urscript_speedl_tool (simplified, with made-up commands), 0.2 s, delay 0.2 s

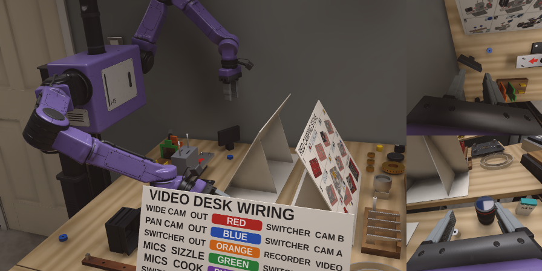R 23 631 983, 85 45 -27, -31 0 -95, 84. L 79 503 1663, 0 100 0, -63 0 -77, 39. Base. Camera 755, -3 37 93, 100 8 0

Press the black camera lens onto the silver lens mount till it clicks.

right: speedl(in_tool([-0.088, 0.008, 0.053, -0.17, 0.07, 0.07]), a=5)
right: rq_move(28)
left: speedl(in_tool([0.000, 0.000, 0.000, 0.00, 0.00, 0.00]), a=5)
left: rq_move(149)
set_base([0.000, 0.000, 0.00])
